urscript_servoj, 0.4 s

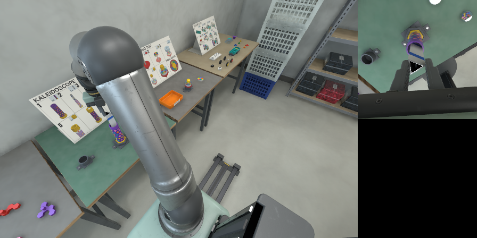R joints 10 22 1 99 -1 60 21, 538 -85 1042, -1 -1 -100, -50 -86 1, 25. Torso joints 528. Base. Camera -19 88 1537, 41 -52 -75, -79 -62 0
servoj([0.1758, 0.3848, 0.0148, 1.7217, -0.0176, 1.0418, 0.3746])
rq_move(196)
set_torso([0.528])
set_base([0.000, 0.000, 0.0000])

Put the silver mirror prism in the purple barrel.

servoj([0.1731, 0.4539, 0.0109, 1.7913, -0.0186, 0.9005, 0.3759])
rq_move(206)
